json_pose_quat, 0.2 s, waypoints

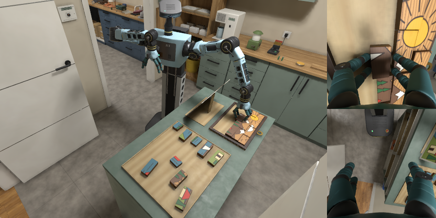R 347 28 1169, 0 0 -100, 0 100 0, 112, tips 19 -66 131, 19 66 131, -19 66 131, -19 -66 131. L 221 694 898, 6 16 -99, 26 95 17, 47, tips 18 31 131, 19 -31 131, -19 -31 131, -19 31 131. Base. Camera 1322 612 1787, -67 -34 -66, -46 89 2
{"right": {"position": [0.347, 0.028, 1.169], "rotation": [0.001, 0.000, -1.000, 0.001], "gripper": 0.112, "thumb": [0.019, -0.066, 0.131], "index": [0.019, 0.066, 0.131], "middle": [-0.019, 0.066, 0.131], "ring": [-0.019, -0.066, 0.131]}, "left": {"position": [0.221, 0.694, 0.898], "rotation": [0.017, 0.131, 0.988, 0.082], "gripper": 0.047, "thumb": [0.018, 0.031, 0.131], "index": [0.019, -0.031, 0.131], "middle": [-0.019, -0.031, 0.131], "ring": [-0.019, 0.031, 0.131]}, "base": [0.000, 0.000, 0.000]}

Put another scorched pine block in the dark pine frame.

{"right": {"position": [0.348, 0.028, 1.169]}, "left": {"position": [0.224, 0.706, 0.897], "index": [0.019, -0.032, 0.131], "middle": [-0.019, -0.032, 0.131], "ring": [-0.019, 0.032, 0.131]}}
